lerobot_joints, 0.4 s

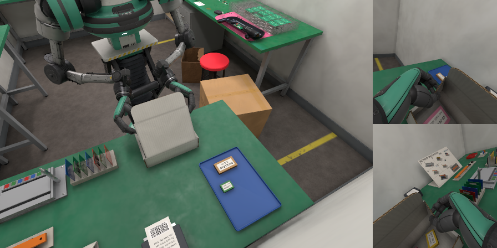R joints -13 24 -30 125 -48 -68 139, 434 -180 144, 82 25 -51, 30 -95 2, 3, tips 17 41 123, 22 62 126, 4 57 126, -12 51 121, -27 55 109. L joints 9 20 -52 112 -40 -67 137, 470 12 142, 68 -52 -51, -61 -79 -1, 2, tips 16 -41 123, 21 -61 126, 5 -56 124, -13 -52 121, -28 -55 109. Torso joints 353. Base. Camera 903 -268 692, -53 35 -77, 58 81 -3
{"right_j1.pos": -13.5, "right_j2.pos": 24.5, "right_j3.pos": -29.7, "right_j4.pos": 125.1, "right_j5.pos": -47.8, "right_j6.pos": -68.5, "right_j7.pos": 138.9, "right_grip.pos": 3, "right_thumb_x.pos": 16.7, "right_thumb_y.pos": 41.5, "right_thumb_z.pos": 122.6, "right_index_x.pos": 21.7, "right_index_y.pos": 62.0, "right_index_z.pos": 125.5, "right_middle_x.pos": 4.0, "right_middle_y.pos": 56.6, "right_middle_z.pos": 125.6, "right_ring_x.pos": -12.4, "right_ring_y.pos": 51.3, "right_ring_z.pos": 120.9, "right_little_x.pos": -27.4, "right_little_y.pos": 55.2, "right_little_z.pos": 109.4, "left_j1.pos": 9.4, "left_j2.pos": 20.3, "left_j3.pos": -51.7, "left_j4.pos": 111.9, "left_j5.pos": -40.3, "left_j6.pos": -66.9, "left_j7.pos": 136.8, "left_grip.pos": 2, "left_thumb_x.pos": 16.0, "left_thumb_y.pos": -41.0, "left_thumb_z.pos": 123.2, "left_index_x.pos": 21.2, "left_index_y.pos": -60.9, "left_index_z.pos": 125.6, "left_middle_x.pos": 4.5, "left_middle_y.pos": -55.8, "left_middle_z.pos": 124.3, "left_ring_x.pos": -12.6, "left_ring_y.pos": -52.0, "left_ring_z.pos": 120.8, "left_little_x.pos": -28.0, "left_little_y.pos": -54.6, "left_little_z.pos": 109.4, "t1.pos": 352.5, "forward.pos": 0.0, "left.pos": 0.0, "turn_left.pos": 0.0}

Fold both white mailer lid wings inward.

{"right_j1.pos": -17.7, "right_j2.pos": 25.8, "right_j3.pos": -30.1, "right_j4.pos": 121.5, "right_j5.pos": -55.1, "right_j6.pos": -62.1, "right_j7.pos": 149.8, "right_grip.pos": 0, "right_thumb_x.pos": 15.3, "right_thumb_y.pos": 50.2, "right_thumb_z.pos": 119.3, "right_index_x.pos": 20.7, "right_index_y.pos": 47.5, "right_index_z.pos": 121.4, "right_middle_x.pos": 3.6, "right_middle_y.pos": 54.1, "right_middle_z.pos": 124.6, "right_ring_x.pos": -12.2, "right_ring_y.pos": 52.0, "right_ring_z.pos": 120.3, "right_little_x.pos": -27.3, "right_little_y.pos": 55.6, "right_little_z.pos": 109.4, "left_j1.pos": 6.2, "left_j2.pos": 23.4, "left_j3.pos": -52.9, "left_j4.pos": 109.3, "left_j5.pos": -46.6, "left_j6.pos": -60.4, "left_j7.pos": 146.9, "left_grip.pos": 0, "left_thumb_x.pos": 13.6, "left_thumb_y.pos": -50.7, "left_thumb_z.pos": 119.1, "left_index_x.pos": 20.2, "left_index_y.pos": -47.3, "left_index_z.pos": 121.8, "left_middle_x.pos": 4.7, "left_middle_y.pos": -51.8, "left_middle_z.pos": 122.4, "left_ring_x.pos": -12.6, "left_ring_y.pos": -51.9, "left_ring_z.pos": 120.8, "left_little_x.pos": -27.9, "left_little_y.pos": -54.6, "left_little_z.pos": 109.4, "t1.pos": 352.5, "forward.pos": -0.2, "left.pos": 0.0, "turn_left.pos": 0.0}
